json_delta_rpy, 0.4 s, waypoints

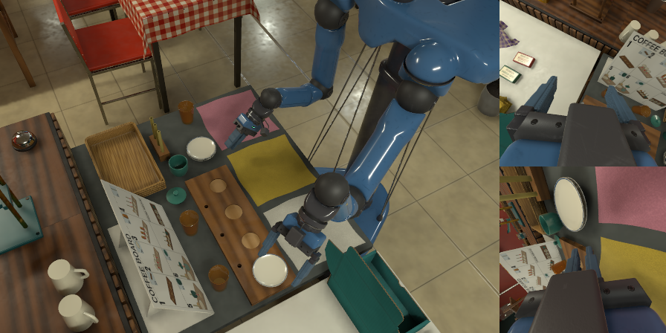R 498 -136 870, 74 6 -66, -66 -5 -75, 14. L 660 453 1157, 64 21 -74, 31 -95 0, 94. Base. Camera 949 785 2130, -30 -51 -81, -88 47 3

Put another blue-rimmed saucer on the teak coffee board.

{"right": {"position": {"x": 18.9, "y": -68.4, "z": -28.0}, "rotation": {"roll": -0.2, "pitch": 0.3, "yaw": -4.3}}, "left": {"position": {"x": 0.2, "y": 0.2, "z": -0.2}}, "base": {"forward": -0.1, "left": 0.0, "turn_left": 0.0}}
